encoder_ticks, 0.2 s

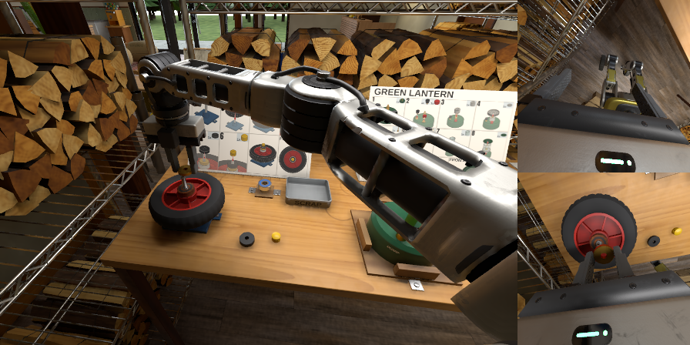R joints 93 3 -89 42 -89 93 -109, 583 -50 165, 0 0 -100, -52 -85 0, 35. L joints 1 132 31 132 -39 81 -130, 257 225 310, 0 0 -100, 0 -100 0, 110. Torso joints 407. Base. Head -24 37. Camera 120 -34 474, 73 -32 -60, -40 -91 0
3108,2081,1036,2529,1035,3107,807,35,2061,3551,2403,3552,1603,2972,568,110,407,0,0,2048,1776,2470

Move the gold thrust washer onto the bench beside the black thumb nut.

3120,2216,1045,2728,1046,3125,872,25,2062,3550,2402,3552,1603,2973,567,110,407,0,0,2048,1777,2470
